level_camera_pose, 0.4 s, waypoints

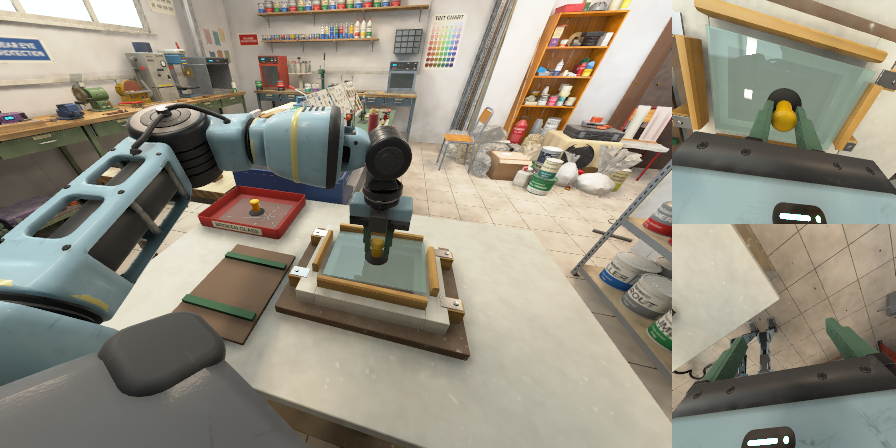R 463 231 -36, 0 100 0, 82 0 -57, 110. L 89 326 363, 5 100 3, 96 -4 -26, 30. Base. Camera 428, 0 59 81, 100 0 0
R616558241500600500582500443110 L522581341505600503596496474030 B500500500

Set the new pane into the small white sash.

L522583340505600503596496474000
